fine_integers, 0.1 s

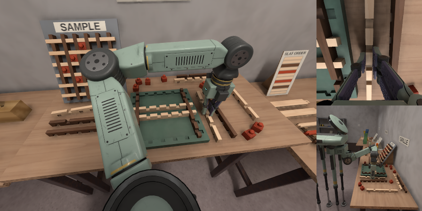R 542 -259 27, 0 0 -100, -5 -100 0, 13. Base. Head -7 47. Camera 235 -10 416, 68 -8 -73, -12 -99 0
54220,-25910,2720,-31391,791,20,1302,0,0,0,-1228,8187

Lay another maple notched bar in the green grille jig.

54219,-25909,3227,-31400,787,25,623,-3,5,0,-1248,8191
